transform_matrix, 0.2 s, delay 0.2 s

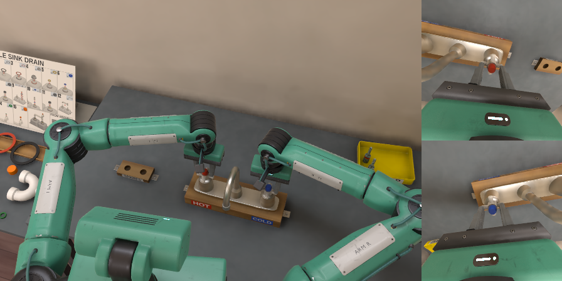R 488 -265 138, 1 0 -100, 22 98 0, 35. L 534 -68 138, 0 1 -100, 19 98 1, 35. Base. Camera -222 -188 1260, 61 8 -79, 9 -100 -3
right matrix: -0.976 0.219 0.011 0.488 0.219 0.976 0.002 -0.265 -0.010 0.005 -1.000 0.138; gripper: 0.035
left matrix: -0.981 0.193 0.003 0.534 0.193 0.981 0.013 -0.068 -0.001 0.013 -1.000 0.138; gripper: 0.035
base: 0.000 0.000 0.000

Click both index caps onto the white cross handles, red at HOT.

right matrix: -0.976 0.219 0.008 0.481 0.219 0.976 0.005 -0.277 -0.007 0.007 -1.000 0.203; gripper: 0.084
left matrix: -0.981 0.193 0.000 0.533 0.193 0.981 0.010 -0.054 0.002 0.010 -1.000 0.205; gripper: 0.080
